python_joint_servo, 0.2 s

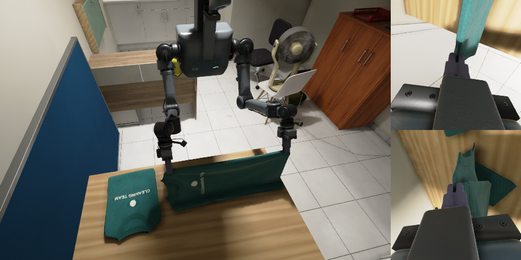R joints 32 0 2 92 36 -90 51, 663 -305 1021, 55 0 -83, -83 -1 -55, 4. L joints 29 0 9 96 13 -91 -112, 652 322 1020, 55 0 -83, -83 0 -55, 4. Torso joints 461. Base. Camera 1142 -273 1838, -65 13 -75, 18 98 1
right.servo_j([0.553, -0.003, 0.038, 1.602, 0.635, -1.573, 0.885])
right.gripper.move(0.004)
left.servo_j([0.498, -0.006, 0.155, 1.674, 0.225, -1.585, -1.948])
left.gripper.move(0.004)
torso.move(0.461)
base.move(0.000, 0.000, 0.000)

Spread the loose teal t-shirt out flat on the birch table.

right.servo_j([0.589, -0.045, 0.080, 1.567, 0.616, -1.502, 0.866])
right.gripper.move(0.001)
left.servo_j([0.528, -0.017, 0.162, 1.641, 0.218, -1.524, -1.945])
left.gripper.move(0.002)
